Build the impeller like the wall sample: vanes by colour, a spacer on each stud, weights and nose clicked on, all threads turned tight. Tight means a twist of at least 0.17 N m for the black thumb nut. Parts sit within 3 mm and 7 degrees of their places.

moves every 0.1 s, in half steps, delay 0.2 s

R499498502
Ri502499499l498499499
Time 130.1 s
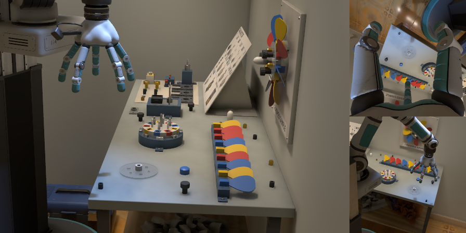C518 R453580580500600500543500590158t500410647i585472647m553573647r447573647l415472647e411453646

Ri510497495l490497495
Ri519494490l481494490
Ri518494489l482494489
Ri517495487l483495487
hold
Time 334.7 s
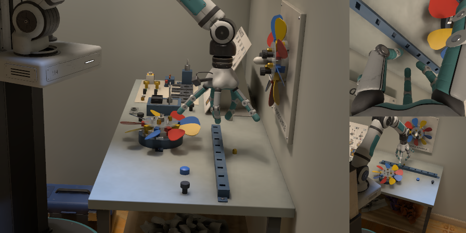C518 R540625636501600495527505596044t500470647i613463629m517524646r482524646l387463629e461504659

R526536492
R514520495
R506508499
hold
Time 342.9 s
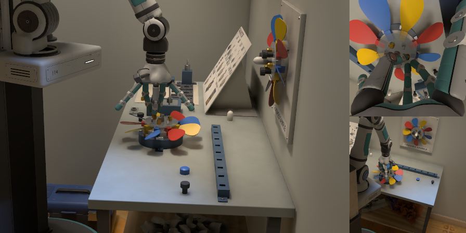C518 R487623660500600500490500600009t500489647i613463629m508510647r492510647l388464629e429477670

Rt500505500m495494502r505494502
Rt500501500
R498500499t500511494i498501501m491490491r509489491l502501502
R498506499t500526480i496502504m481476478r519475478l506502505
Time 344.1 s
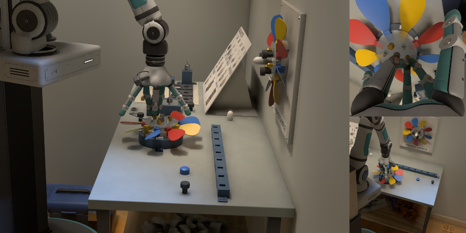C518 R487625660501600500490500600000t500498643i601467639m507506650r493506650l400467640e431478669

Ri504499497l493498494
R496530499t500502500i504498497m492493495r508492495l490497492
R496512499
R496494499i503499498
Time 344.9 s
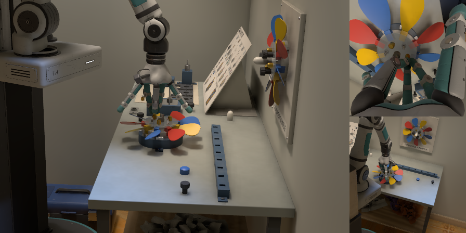C518 R487622660500600500490500600000t500497645i607465634m507506650r494506650l394466635e428477670

R497484500t500505497i499500500m491491493
Rt500506496r509490493
Rt500507496i497501502m490490493r510489493l498499498
R498498499t500501500i494502505m494495496r506494496l502501502
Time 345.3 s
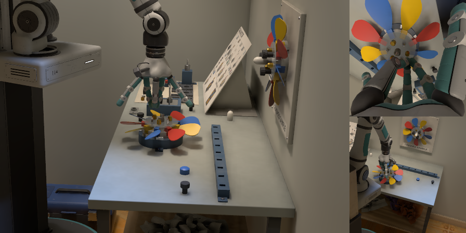C518 R487619660500600500490500600000t500498645i606465634m507506650r494506650l394466635e425476670

Rt500499500i495502504m495496497r505496497l502500501
Rt500487505i494502504m502506502r498506501l503501502
Rt500461510i491503505m519530506r481530506l508503505
R498500499t500432506i488504507m536553503r465551503l514505508
Rt500433498i487504507m540557496r460556496l515505508
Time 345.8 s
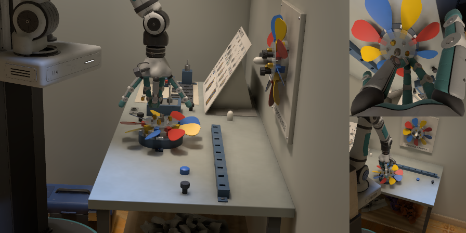C518 R487618660500600500490500600007t500489648i600467639m508509651r492509651l397467638e425476670

Rt500458493m528539492r472538493l511503505
Rt500479493m514520492r486519493
Rt500490496m507509495r492510495
Rt500495498r496506496
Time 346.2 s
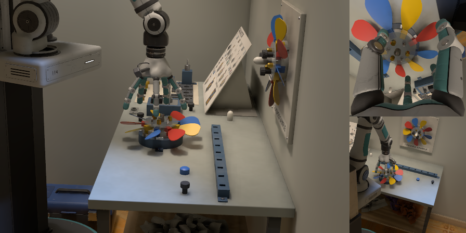C518 R487619660500600500490500600148t500418650i587472646m548567650r453566651l413472646e425476670

Rt500497499
R498498503500498500500t500507500i497501500m499499499r500500499l503501500
R493498517500492500500t500511500i494502500m497496499r503496499l506502500
R484498538500486500500t500512500i492503500m495493500r505493500l508503500
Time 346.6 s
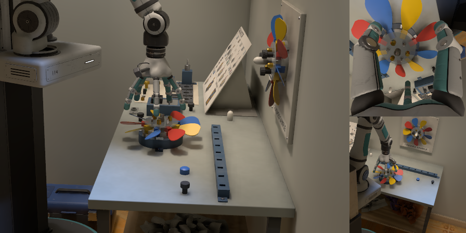C518 R487619660500600500490500599158t500410647i586472647m553572647r448572647l414472646e425476670

R477498568501474498500t500509500i491503500m494492500r506492500l509503500
R470498595501464498500i490503500m494492500r506492500l510503500
R464498613500458500500t500504500i490503500m494492500r506492500l510503500
R463504617500456500500t500504500i490503500m494492500r506491500l510503500
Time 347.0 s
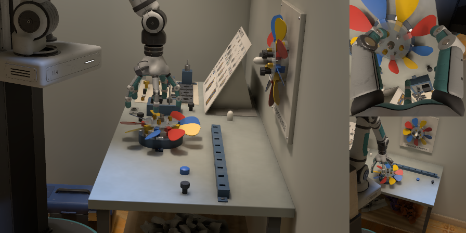C518 R484619671500600500475500597139t500425647i575476647m546564647r454564647l425476647e421474675

R462520611502458501500t500505500i490504500m494491500r506491500l510504500
R467536598503464500500t500506500i490504500m493491500r506491500l511504500
R477554568503474500500t500506500i490504500m493491500r507491500l511504500
R486560539503484500500t500507500i489503500m493491500r507491500l511503500
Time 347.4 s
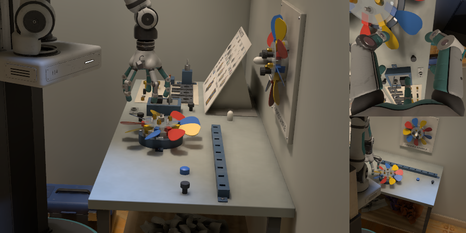C518 R476621696500600499447501585118t500431647i563480647m539553647r461553647l437480647e422475683

R494548515t500508500i489503500m494491500r507491500l511503500
R498528503t500508500i489503500m493491500r507491500l511503500
R498510499500500500500t500508500i489504500m493491500r507490500l511504500
Rt500509500i489504500m493490500r507490500l511504500
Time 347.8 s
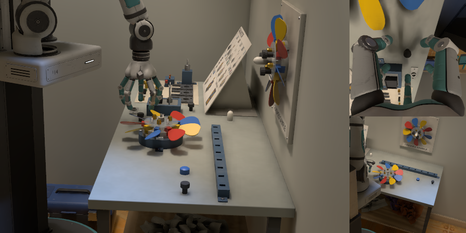C518 R473632703500600500438500579094t500440647i550484647m531543647r469542647l451484647e430479688

Rt500510500i489504500m493490500r507490500l511504500
Rt500510500i489503500m494491500r504494500l510503500
Rt500511500i494502500m497495500r503495500l505502500
Rt500511500i496501500m498496500r503496500l504501500
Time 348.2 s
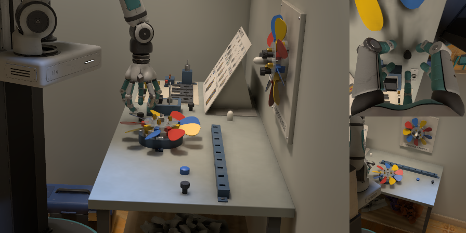C518 R473633703500600500438500579067t500452647i537488647m522531647r478531647l464488647e431479689

Rt500506500
Rt500506500i498501500m498498500l502501500
R498504499t500507500i495502500m497496500r503496500l505502500
R498510499i494502500m496495500r503495500l505502500
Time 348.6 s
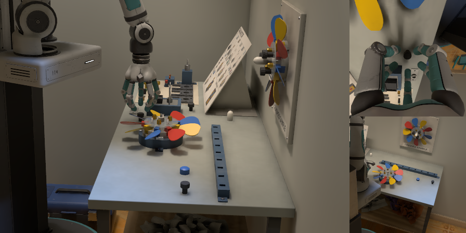C518 R473633703500600500438500579053t500463647i532490647m520526647r481527647l469490647e431479689

R500518500t500507500i494502500m496495500r503495500l506502500
R500526500t500506499i494502499m496495499r504495499l506502499
R498528499t500507499i494502499m496495499r504495499l506502499
R498522499t500506500i494502500m497495500r503496500l505501500
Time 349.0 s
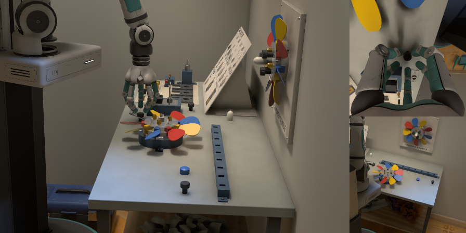C518 R474636704500600500438500579039t500471647i525492647m516521647r484522647l474492647e435481690

R498514499t500505500i495501500m497496500r503496500l504501500
Rt500505500i495501500m497496500r503496500l504501500
Rt500505500i494502500m497496500r503496500l505502500
Rt500505500i495502500m497496500r503496500l505502500
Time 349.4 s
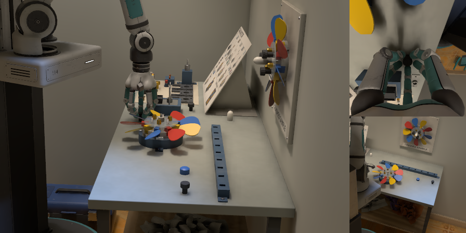C518 R474641704500600500438500579025t500479647i519494647m512516647r488517647l480493647e438483691

Ri499501500m499499500r500499500l501500500
Rt500504497i493502496m496494496r504494496l506502496
Rt500509494i486504491m492488491r509488491l513504492
R498480499t500513492i481506488m488484488r512484488l518506489
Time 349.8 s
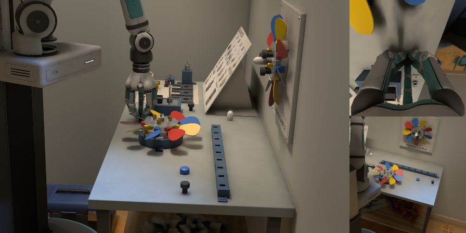C518 R474641704500600500438500579020t500482647i517495648m510514648r489515648l482494647e438483691

R498454499t500512493r511485489
R500426493500496500500i483506489m489486490
R506406482500492500500l517505490
R516412462500486500500
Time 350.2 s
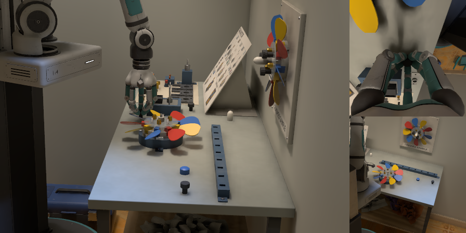C518 R474634703500600500438500578017t500483646i515495646m510513646r490514646l483495646e430478688

R526438442500478500500
R534468423500470500500
R542488409500464500500
R545498402499460502500
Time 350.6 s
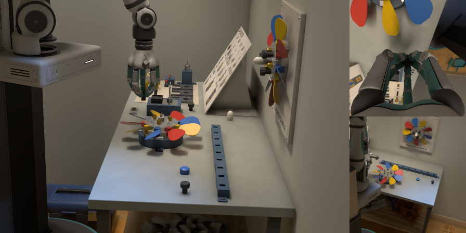C518 R478618694500600500428500569017t500483646i515495646m509513646r490514646l483495646e419474680

R545500402499460502500
R539500410498464499500
R534500421498468499500
R526500442498476499500
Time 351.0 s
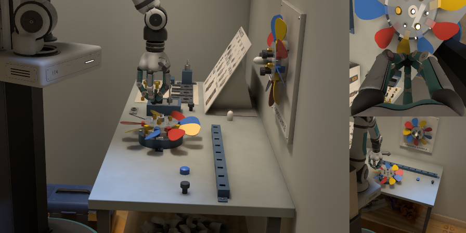C518 R488618674499600501411499546017t500483646i515495646m509513646r490514646l483495646e425476674

R517498463498484499500
R507502480498492499500
R500508493
R498508499
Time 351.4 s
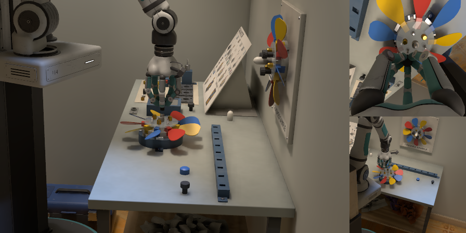C518 R494618663500600500405500532017t500483646i515495646m509513646r490514646l483495646e429477671

hold
hold
hold
R498500499
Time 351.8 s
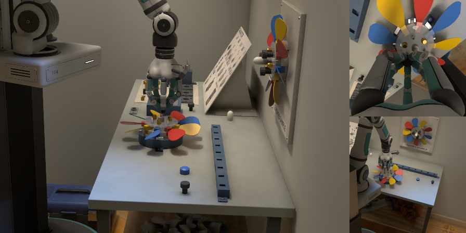C518 R494619662500600500405500531017t500483646i515495646m509513646r490514646l483495646e430478671

R498504499
R498508499
R497512500
R497514500
R498512499
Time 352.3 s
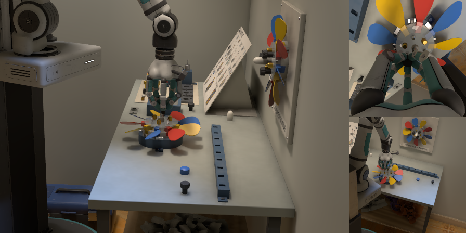C518 R494621662500600500405500531017t500483646i515495646m509513646r490514646l483495646e431478670

R497508498
hold
hold
hold
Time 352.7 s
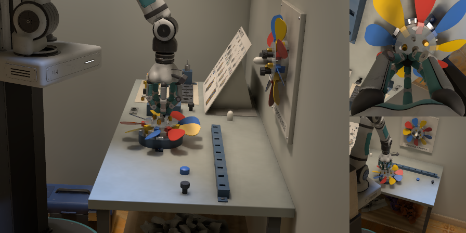C518 R494623662500600500405500531017t500483646i515495646m509513646r490514646l483495646e433479670

R497500500500528500500
R497500500500560500500
R496500499500584500500
R497500500500598500500
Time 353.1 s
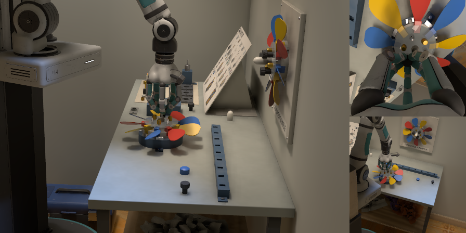C518 R494624662500600500414500551017t500483646i515495646m509513646r490514646l483495646e433479670

R497500500500604500500
R497500500500606500500
R497500500500606500500
R497500500500606500500
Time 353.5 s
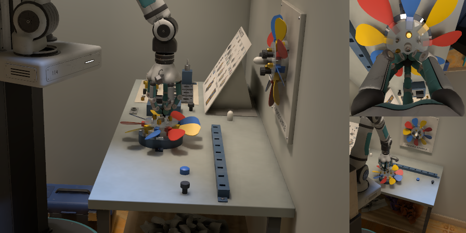C518 R494624662500600500472500596017t500483646i515495646m509513646r490514646l483495646e433479670

R497500500500606500500
R497500500500606500500
R497500500500606500500
R497500500500604500500
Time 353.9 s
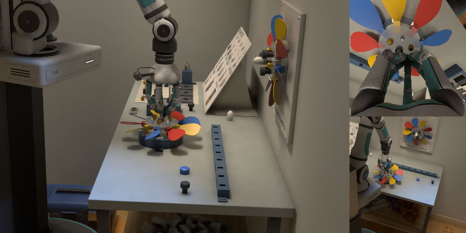C518 R494624663500600500549500587017t500483646i515495646m509513646r490514646l483495646e433479670

R498500499500604500500
R498500499500606500500
R498500499500606500500
R498500499500606500500
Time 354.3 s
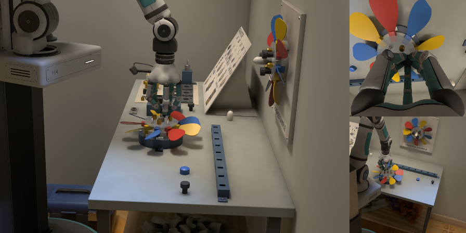C518 R494624663500600500596500527017t500483646i515495646m509513646r490514646l483495646e433479670

R498500499500606500500
R498500499501606498500
R498500499501606498500
R498500499500606500500
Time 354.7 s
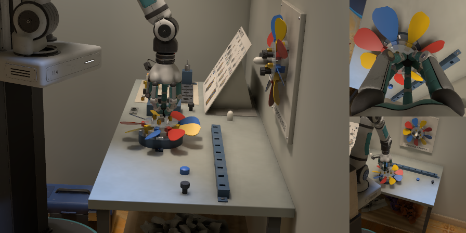C518 R494624662500600500582500442017t500483646i515495646m509513646r490514646l483495646e433479670

R498500499500604500500
R498500499500604500500
R497500498500606500500t500511495i484507490r510485490l518504490
R497500498500606500500
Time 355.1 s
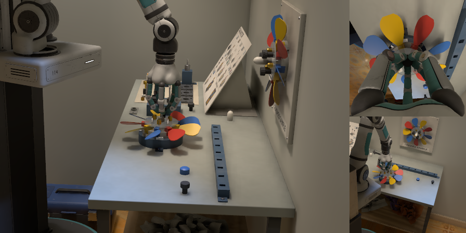C518 R494624662500600500527500404017t500483646i515495646m509513646r490514646l483495646e434479670

R497500498500606500500
R497500498500606500500
R497500498500606500500
R497500498500606500500
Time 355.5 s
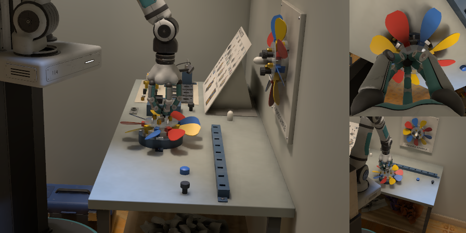C518 R494624662500600500450500413017t500483646i515495646m509513646r490513646l484494646e434479670

R496500499498604499500
R496500499498594499500
R497500500500580500500
R498500499500552500500
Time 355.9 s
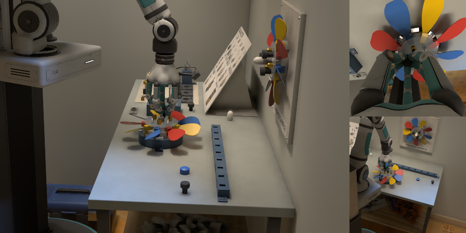C518 R494624662500600500404500471017t500483646i515495646m509513646r490513646l483494646e433479670

R498500499500522500500
hold
hold
R498500499500494500500t500508496i489504494m492491494r507490494l512503494
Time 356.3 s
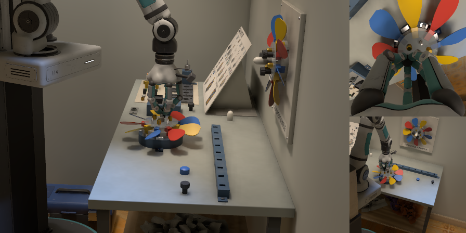C518 R494624662500600500400500495017t500483646i515495646m509513646r490513646l483494646e433479670

R498500499500486500500t500502499i497501499m498498499r502498499l503501499
R498498499500466500500t500499500i501500500m501500500r500501500l499500500
R498494499500442500500m501500500
R498492499500420500500t500499499m501500499r500500499l500500499
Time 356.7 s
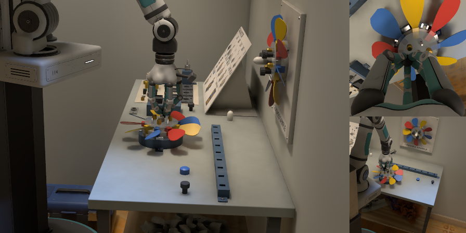C518 R494623662500600500403500478020t500481647i517495647m510514647r489515647l482494647e433479670

R498490499500404500500i500500499m501500499r500501499l500500499
R498490499500396500500t500497499i503499499m502502499r498502499l498499499
R500492500500396500500t500497500i503498500r498503500l497499500
R499496502500396500500m501502500r499501500l498500500
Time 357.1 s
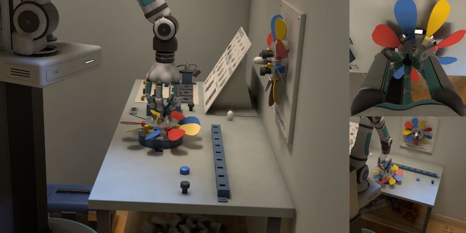C518 R494622662500600500434499425023t500480646i518495646m511515646r488516646l481493646e432479670

R497498500500396500500m501502501r500501501
R498498499500396500500i501500501
R498498499502396501500i501500500
R496498499502396501500i501500500
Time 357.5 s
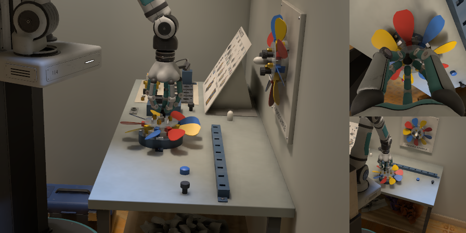C518 R494622662500600499505499400027t500478646i520493647m512517646r487517646l479493646e432479671

R496498499501396498500l500500501
R498498499501396498500
R498498499500396500500
R497498500500396500500
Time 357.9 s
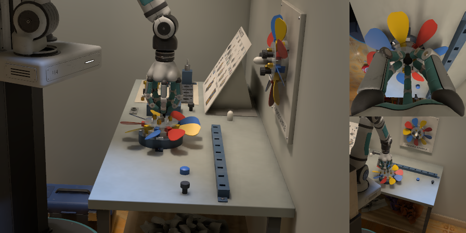C518 R494622662500600500574500433028t500478646i521493647m513517646r487518647l479493647e432479670

R497498500500396500500
R498498499500396500500
R498498499500396500500
R497498500500396500500
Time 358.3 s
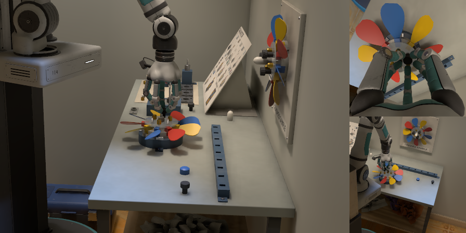C518 R494622662500600500600500504028t500478646i521493647m513517646r487518647l479493647e432479670

R497498500500396500500
R498498499500396500500
R497498498500396500500
R496500499500396500500
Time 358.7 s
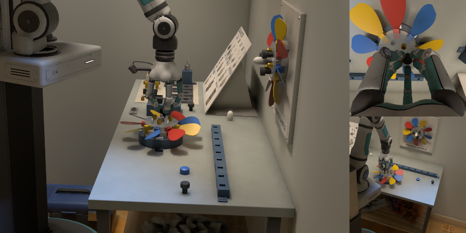C518 R494622662500600500568500573028t500478646i521493647m513517646r487518647l479493647e432479670

R497498500500396500500
R498498499500396500500
R498498499501396498500
R498498499501396498500
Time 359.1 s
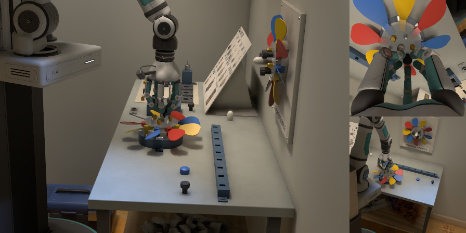C518 R494622662500600500487500599028t500478646i521493647m513517646r487518647l479493647e432479670

R497498500500396500500
R496498499500396500500
R497502498500402500500
R498504499500416500500
